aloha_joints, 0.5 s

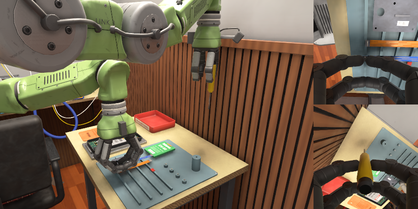R joints -12 36 36 46 106 164 -90, 627 -87 1061, 0 0 -100, -89 -46 0, 11, tips 19 -14 130, 18 13 131, -18 6 130, -18 -6 130. L joints -33 -22 51 75 144 126 -18, 372 -34 862, -4 -16 -99, 99 -14 -1, 2, tips 18 7 131, 18 -11 131, -18 -5 130, -18 5 130. Torso joints 770. Base. Camera 116 -478 1218, 61 72 -34, 76 -65 0
[-0.572, -0.385, 0.896, 1.308, 2.521, 2.194, -0.310, 0.02, 0.018, 0.007, 0.131, 0.018, -0.011, 0.131, -0.018, -0.005, 0.130, -0.018, 0.005, 0.130, -0.202, 0.626, 0.635, 0.799, 1.843, 2.861, -1.572, 0.09, 0.019, -0.014, 0.130, 0.018, 0.013, 0.131, -0.018, 0.006, 0.130, -0.018, -0.006, 0.130, 0.770, 0.000, 0.000, 0.000]

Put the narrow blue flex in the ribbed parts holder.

[-0.596, -0.337, 0.808, 1.281, 2.591, 2.083, -0.229, 0.00, 0.018, 0.001, 0.126, 0.018, -0.001, 0.125, -0.018, 0.005, 0.124, -0.018, -0.005, 0.124, -0.202, 0.625, 0.637, 0.799, 1.843, 2.862, -1.573, 0.00, 0.018, -0.006, 0.126, 0.021, -0.002, 0.122, -0.018, -0.005, 0.122, -0.018, 0.006, 0.122, 0.770, 0.000, 0.000, 0.000]
